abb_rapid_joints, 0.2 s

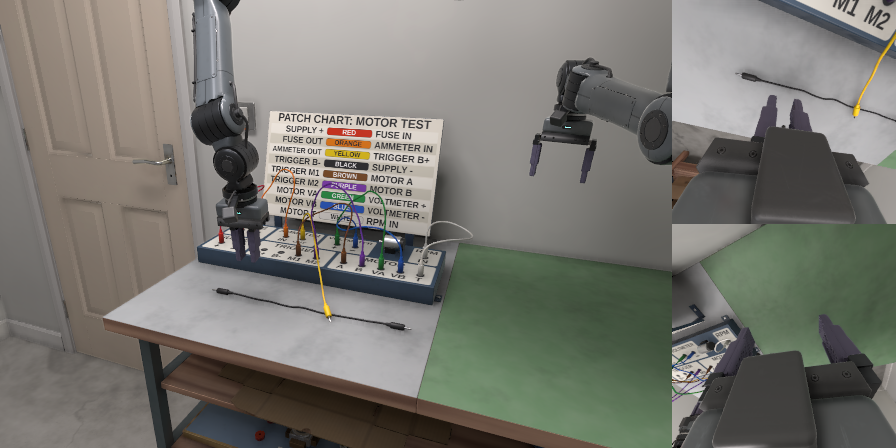R joints -2 4 -31 108 13 -104 18, 369 -78 1121, 1 2 -100, 1 -100 -2, 94. L joints -38 72 -75 97 32 -21 92, -101 449 970, 10 3 -99, 32 -95 0, 22. Torso joints 769. Base. Camera -732 -156 1353, 80 49 -34, 52 -85 1
T_ROB_R: MoveAbsJ [-2.1,3.6,-30.6,107.8,12.6,-103.6,17.8], vmax, fine, tool0;
T_ROB_R: g_MoveTo 94.0;
T_ROB_L: MoveAbsJ [-37.7,71.7,-75.1,97.3,31.6,-21.0,91.7], vmax, fine, tool0;
T_ROB_L: g_MoveTo 22.1;
Set_torso [769.2];
Set_base [0.0,0.0,0.0];

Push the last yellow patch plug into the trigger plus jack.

T_ROB_R: MoveAbsJ [-2.1,3.6,-30.6,107.8,12.6,-103.6,17.7], vmax, fine, tool0;
T_ROB_L: MoveAbsJ [-32.2,73.8,-71.0,105.5,9.0,-26.7,105.8], vmax, fine, tool0;
Set_base [0.0,0.1,0.0];
